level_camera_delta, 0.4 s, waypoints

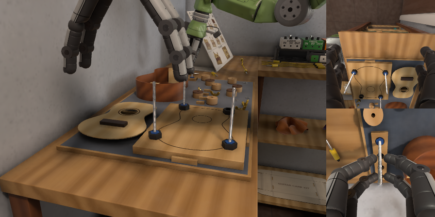R 98 201 1110, -25 97 7, -30 0 -95, 10, tips 18 -13 146, 18 13 146, -18 13 146, -18 -11 147. L -45 72 363, 0 100 0, -96 0 29, 126, tips 18 74 147, 18 -74 147, -18 -74 147, -18 74 147. Base. Camera 293, 0 34 94, 100 0 0

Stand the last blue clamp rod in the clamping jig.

R500500500500500500491t500507500i500493500m500494500r500508500 L500500500 B500500500
